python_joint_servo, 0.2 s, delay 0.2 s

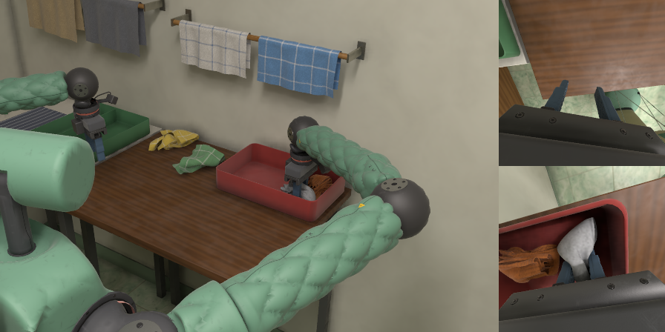R joints 103 25 -106 82 -77 81 -36, 892 -60 32, 0 0 -100, -100 0 0, 22. L joints 135 77 -120 123 103 -92 25, 598 439 151, 8 -3 -100, -34 -94 0, 50. Torso joints 456. Camera -357 -710 903, 73 48 -48, 56 -83 2
right.servo_j([1.801, 0.444, -1.848, 1.435, -1.348, 1.420, -0.625])
right.gripper.move(0.022)
left.servo_j([2.353, 1.343, -2.099, 2.149, 1.792, -1.602, 0.429])
left.gripper.move(0.050)
torso.move(0.456)

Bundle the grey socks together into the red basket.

right.servo_j([1.795, 0.444, -1.850, 1.435, -1.353, 1.414, -0.624])
right.gripper.move(0.021)
